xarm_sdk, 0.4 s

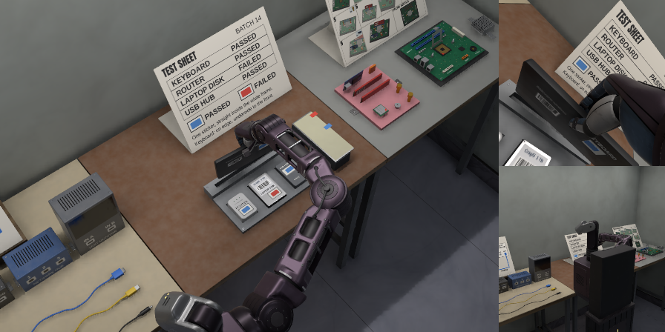R 539 -464 952, 2 -2 -100, 100 3 2, 9, tips 12 27 104, 14 48 105, 4 48 105, -11 46 102, -24 44 91. Base. Camera -345 181 2430, 46 -34 -82, -62 -79 -2
arm.set_servo_cartesian([538.7, -464.1, 951.8, 179.1, 1.0, 91.5])
arm.set_gripper_position(90)
arm.move_thumb(12.1, 26.7, 104.4)
arm.move_index(13.6, 48.0, 105.5)
arm.move_middle(3.9, 47.7, 105.1)
arm.move_ring(-10.7, 46.2, 102.2)
arm.move_little(-23.8, 43.5, 91.2)
base.move(0.0, 0.0, 0.0)

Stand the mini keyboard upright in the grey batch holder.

arm.set_servo_cartesian([553.9, -464.0, 941.9, 178.8, 1.7, 91.5])
arm.set_gripper_position(0)
arm.move_thumb(13.3, 47.3, 96.5)
arm.move_index(16.2, 31.4, 98.7)
arm.move_middle(3.4, 44.3, 103.1)
arm.move_ring(-9.8, 45.6, 101.2)
arm.move_little(-24.8, 43.5, 91.2)
base.move(0.0, 0.1, 0.0)
